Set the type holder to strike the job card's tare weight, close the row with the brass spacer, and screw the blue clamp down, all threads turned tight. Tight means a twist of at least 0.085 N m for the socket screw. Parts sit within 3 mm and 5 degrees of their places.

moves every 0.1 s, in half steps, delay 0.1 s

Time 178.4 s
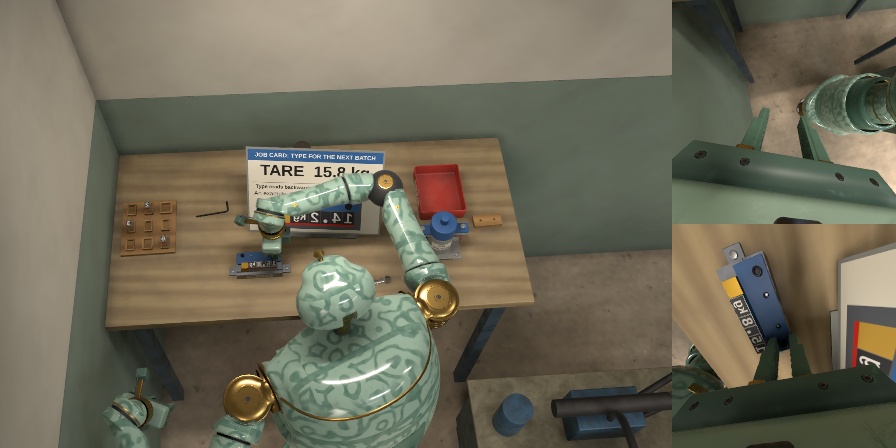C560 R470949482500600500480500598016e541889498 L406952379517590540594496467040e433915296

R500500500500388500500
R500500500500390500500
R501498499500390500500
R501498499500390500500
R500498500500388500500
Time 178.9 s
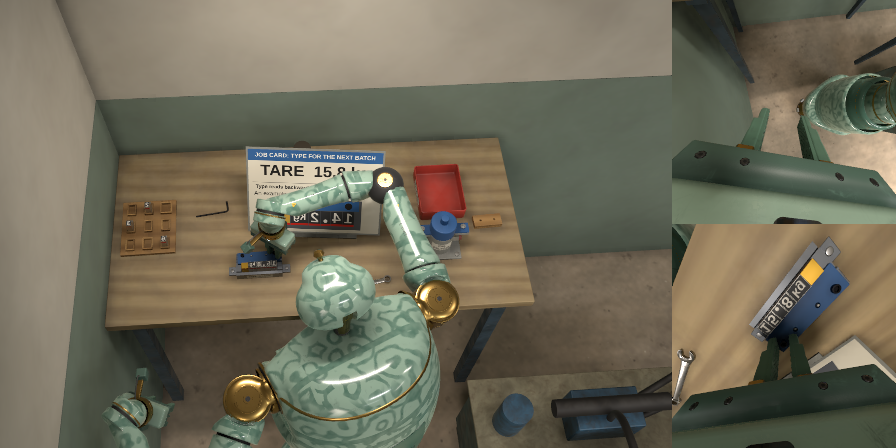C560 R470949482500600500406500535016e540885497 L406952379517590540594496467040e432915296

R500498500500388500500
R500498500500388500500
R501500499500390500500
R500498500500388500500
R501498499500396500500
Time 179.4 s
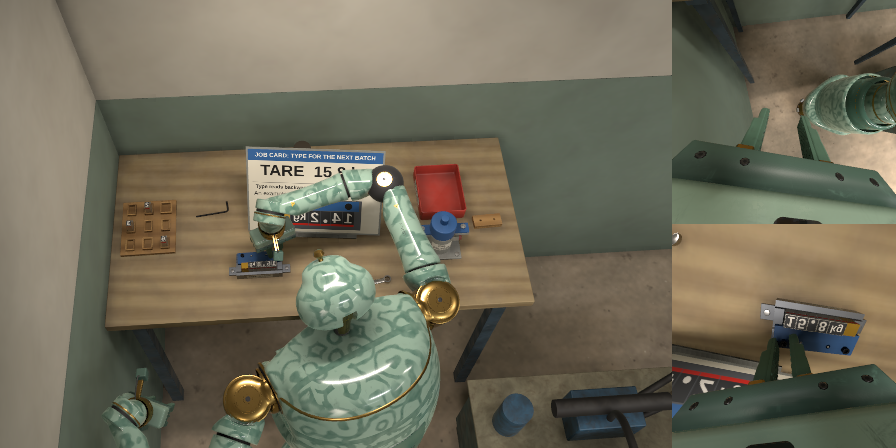C560 R470949482500600500422500437016e540881496 L406952379517590540594496467040e432915296

R501500499500436500500
R500500500500476500500
hold
hold
R501498499500516500484
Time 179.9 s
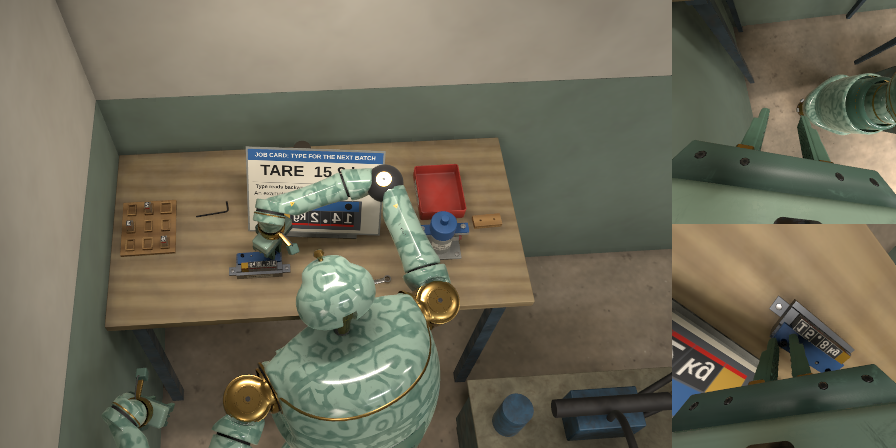C560 R470949482500600500443500418016e540880496 L406952379517590540594496467040e432915296

R501498499500536500500
R501500499500568500500e503516506
R501500499500594500500
R501500499500608500500
R501500499500612500500
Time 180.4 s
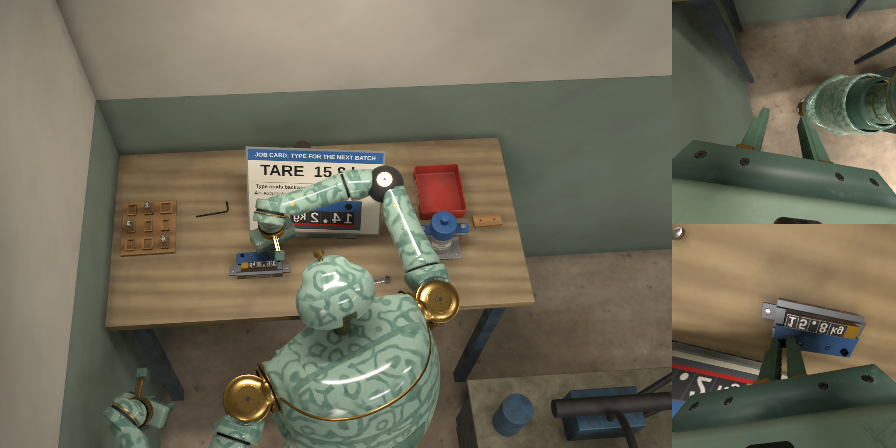C560 R470949482500600500408500460008e540883497 L406952380517590539594496467040e432915296

R501500499500612500500
R501500499500610500500
R499500499500610500500
R499500499500610500500
R499500499499612501500
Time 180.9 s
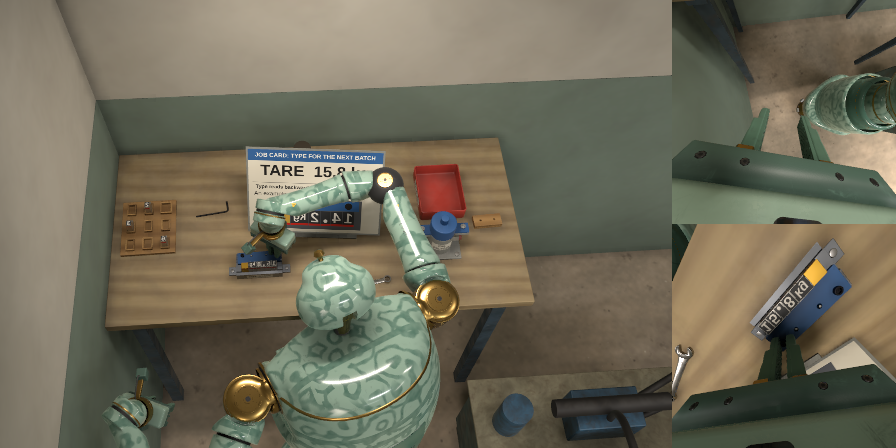C560 R470949482500600500418500558008e540886498 L406952379517590540594496467040e433915296

R499500499499612501500
R499500499500610500500
R499500499500610500500
R499500499500612500500
R499500499500610500500e501526504
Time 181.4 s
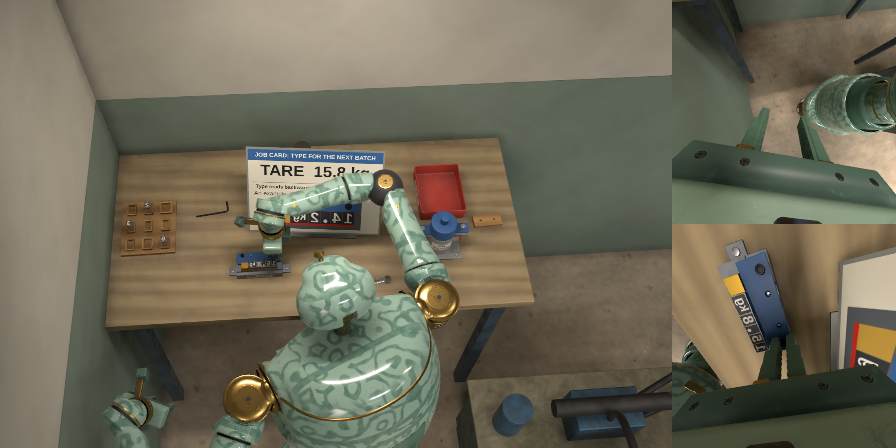C560 R470949482500600500507500600008e540889498 L406952379517590540594496467040e433915296

R500500500500610500500
R499500501500610500500
R499500501501610501500
R499500501501612501500
R499500501500612500500
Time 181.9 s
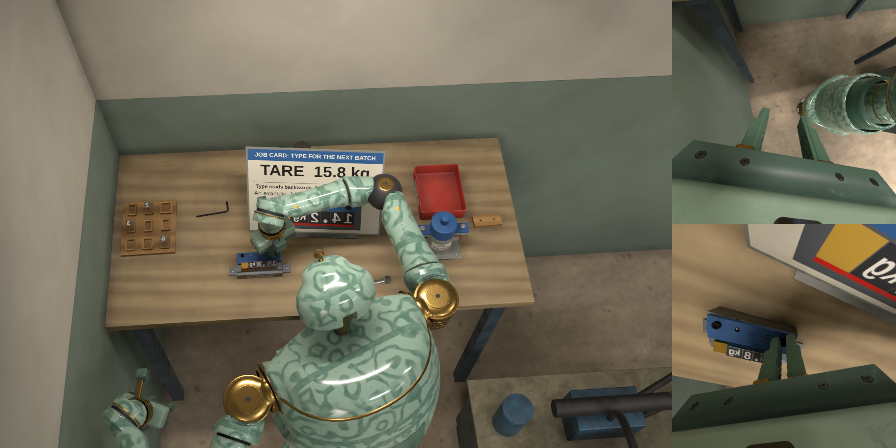C560 R470949482500600500593500537008e541896499 L406952379517590540594496467040e433915296

R500500500500612500500
R500500500500610500500
R500500500500610500500
R500500500500610500500e496532499
R500500500500612500500
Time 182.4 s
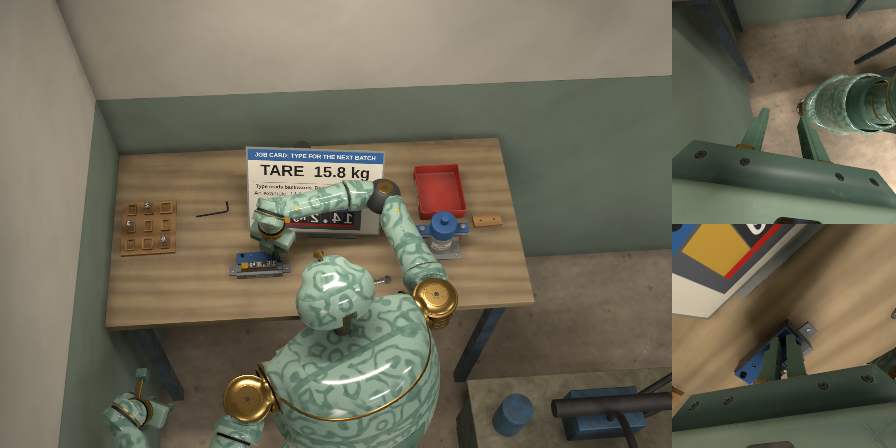C560 R470949482500600500580500440008e540903499 L406952379517590540594496467040e433915296

R500500500500612500500
R500500500500610500500
R500500500500610500500
R501500499500604500500
R501500499500564500500
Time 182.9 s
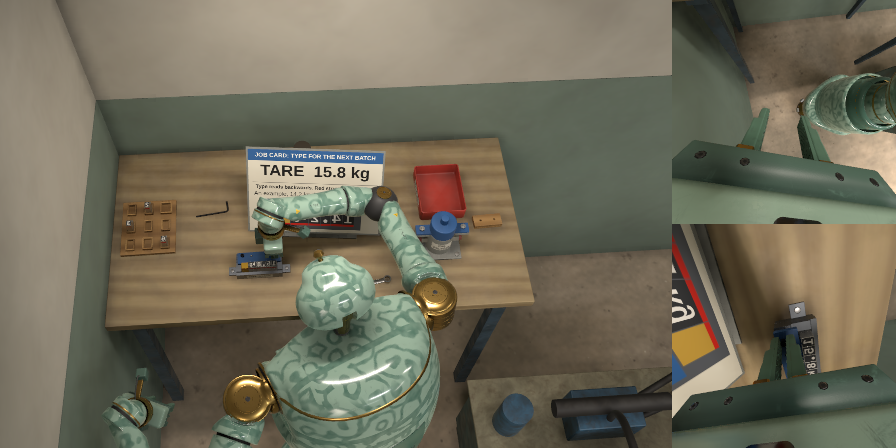C560 R470949482500600500501500400008e539909499 L406952379517590540594496467040e433915296

R501500499500524500500
hold
hold
R501500499500484500510
R501500499500464500507
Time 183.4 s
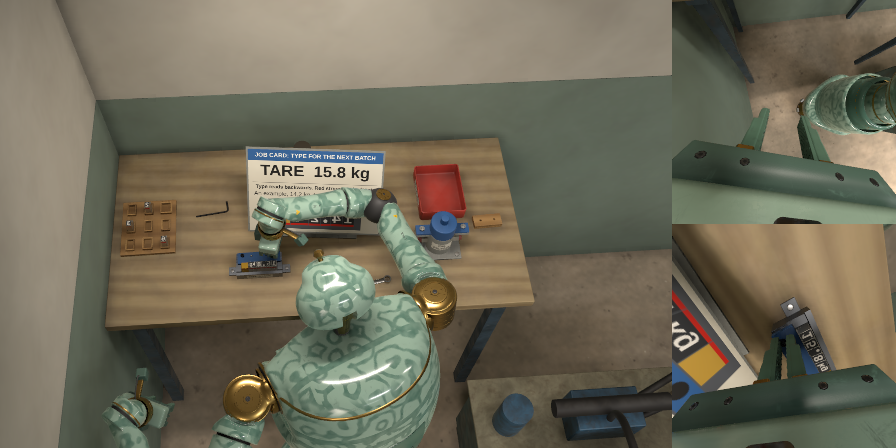C560 R470950482500600500486500401018e539910498 L406952380517590540594496467040e433915296

R500498500500432500500
R500498500500404500500
R501498499500392500500
R501498499500390500500
R501498501500390500500e504480501
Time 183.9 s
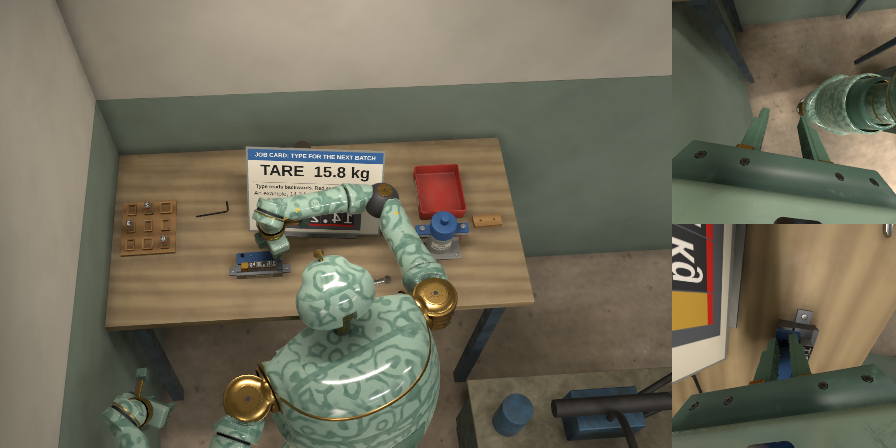C560 R470949482500600500555500416015e540905499 L406952379517590540594496467040e433915296

R501500501500388500500
R500500500500390500500
R500498500500390500500
R500498500500388500500
R501498499499390501500
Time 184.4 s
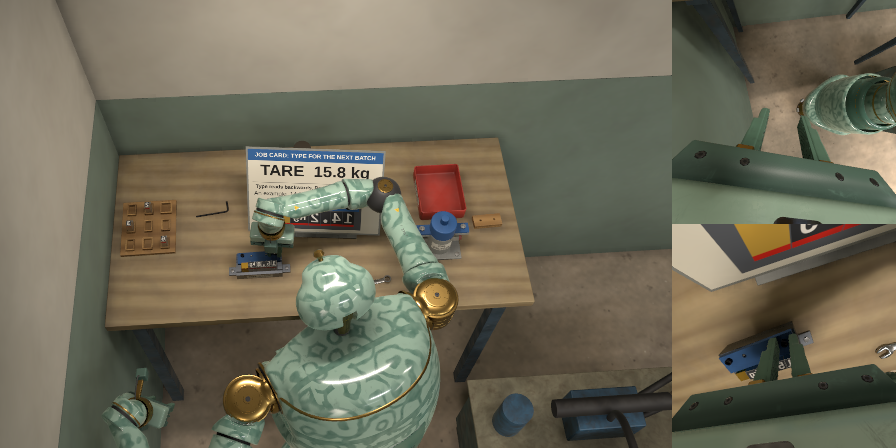C560 R470949482500600500599500514015e540897499 L406952379517590540594496467040e432915296

R501498499499390501500
R500498500500390500500
R500500500500390500500
R500498500500390500500
R501498501500390503500
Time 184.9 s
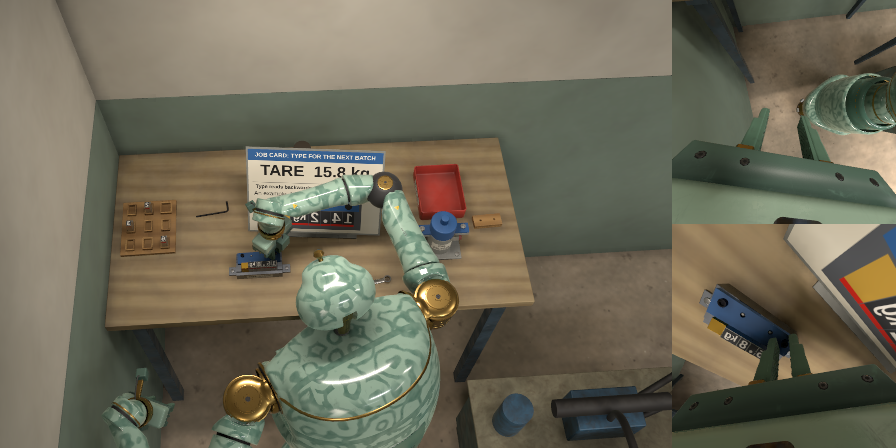C560 R470950482500600499549500587015e540892499 L406952379517590540594496467040e432915296

R501498499500390503500
R501498499500390500500
R501498499500388500500e497488497
R500498500500390500500
R500500500500390500500
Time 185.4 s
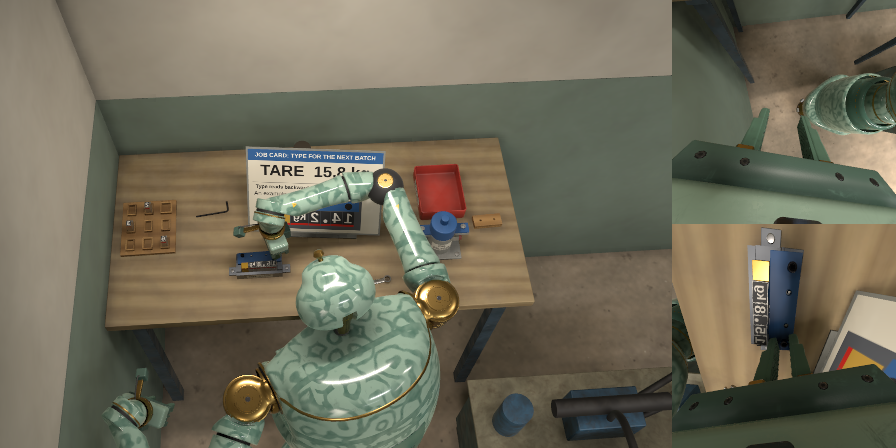C560 R470949482500600499451501587015e541888498 L406952379517590540594496467040e432915296

R500500500500390500500
R500498500500390500500
R501498499500388500500
R501498499500388500500
R500498500500388503500
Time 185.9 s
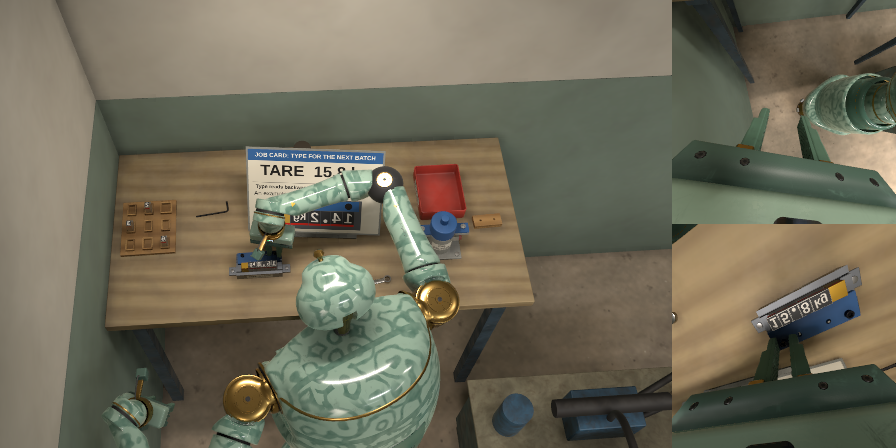C560 R470949482500600500400500504015e540884497 L406952379517590540594496467040e433915296

R500500500499388501500
R500498500500390500500
R501498499500398500500
R501500499500434500500
hold
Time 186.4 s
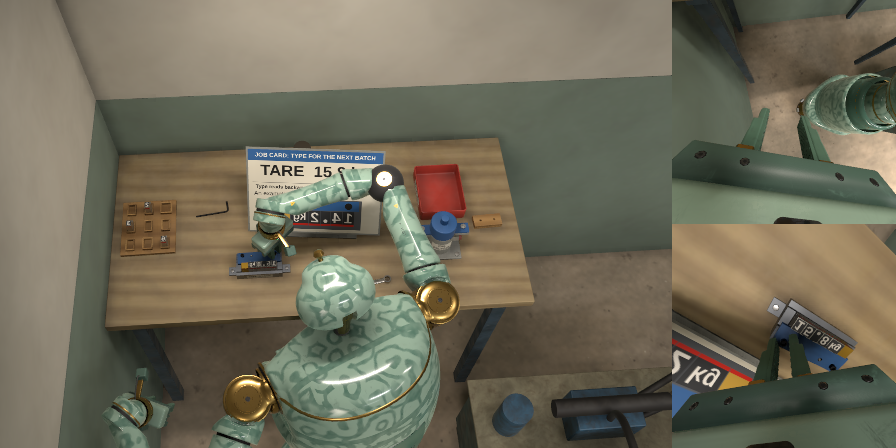C560 R470949482500600499442499419015e540881496 L406952379517590540594496467040e433915296

hold
R500498500
R500498500500504500485
R501498499500516500500
R501498499500534500500
